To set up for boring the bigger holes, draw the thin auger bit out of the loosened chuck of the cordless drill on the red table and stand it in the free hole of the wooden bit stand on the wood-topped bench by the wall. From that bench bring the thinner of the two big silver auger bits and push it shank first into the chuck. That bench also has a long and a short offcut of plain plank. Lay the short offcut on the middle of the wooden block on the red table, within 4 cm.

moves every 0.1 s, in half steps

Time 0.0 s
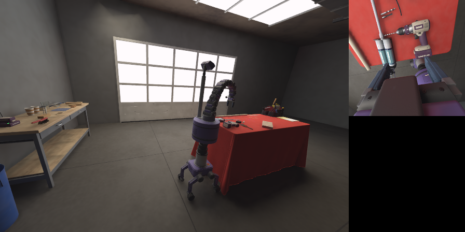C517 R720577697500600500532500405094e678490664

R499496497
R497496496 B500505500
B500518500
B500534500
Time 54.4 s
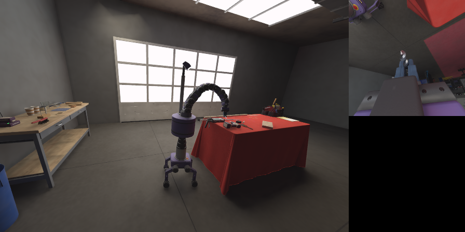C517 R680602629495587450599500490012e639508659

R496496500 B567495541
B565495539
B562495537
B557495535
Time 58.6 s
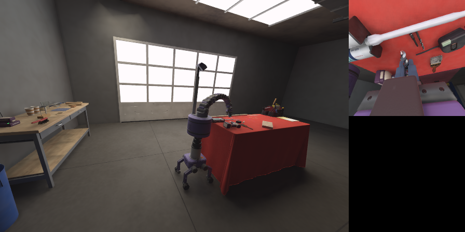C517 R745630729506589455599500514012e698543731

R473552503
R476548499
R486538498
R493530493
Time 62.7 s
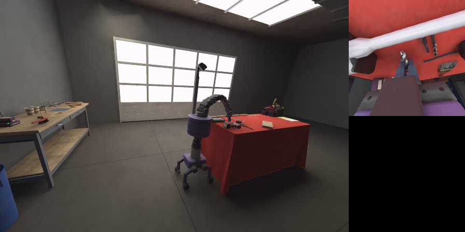C517 R743646719506587450599500512012e700552729

R502500480498508500500
R502498484500508500500
R502498484
R500500486
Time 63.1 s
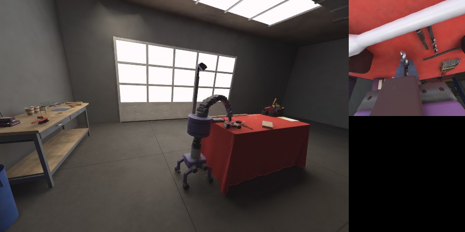C517 R744646717504586450600500509011e701553727

hold
R497500494500504500500
R496498496
R495498495500502502500
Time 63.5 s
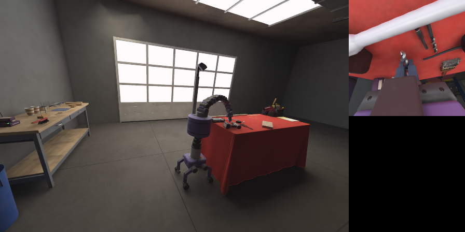C517 R744646717504586450600500508011e702553727

hold
hold
R497500490500506500500
R500500484500508500500
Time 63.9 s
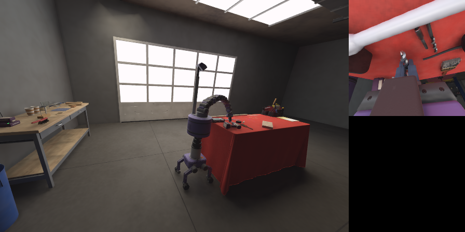C517 R744646716504586450600499507011e702553727

R501500478500508502500
R501500478500506502500
hold
hold
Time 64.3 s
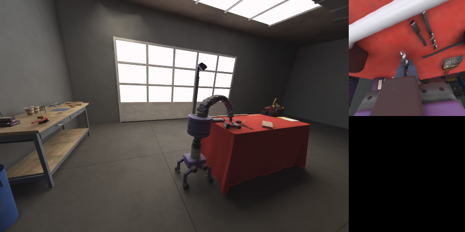C517 R745646714502587450600500504011e703553725

hold
R495500491
hold
R495500489
R495498489
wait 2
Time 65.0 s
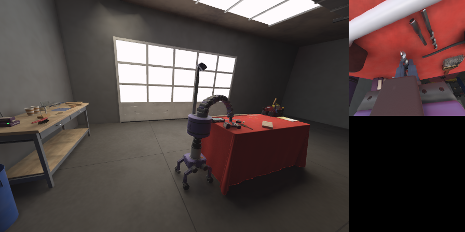C517 R745646713502587450600500504011e703553725

hold
R495500491498502502526
hold
hold
R496498498500502500500
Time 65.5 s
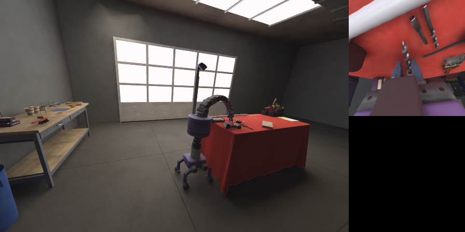C517 R745646712501586450600500503030e704553724

R496498500
hold
hold
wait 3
R498498500
